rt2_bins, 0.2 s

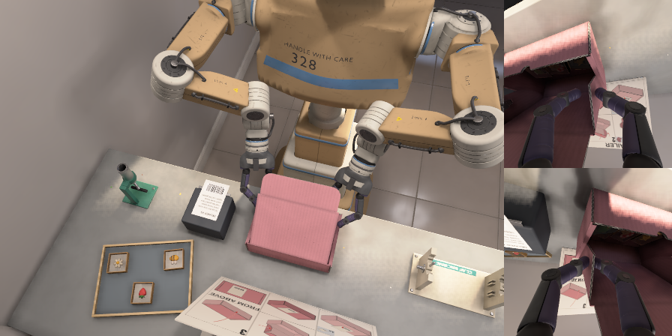R 429 -98 112, 68 19 -71, -27 96 0, 0, tips 0 -4 145, 0 9 146. L 418 110 114, 66 -19 -73, 27 96 -1, 21, tips 0 19 146, 0 -18 146. Base. Camera 801 101 1060, -43 -23 -87, -32 94 -9

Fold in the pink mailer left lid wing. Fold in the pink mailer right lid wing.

0 128 127 128 128 128 128 254 128 128 128 128 128 128 111 142 137 132 139 119 161 128 132 128 128 128 128 128 128 128
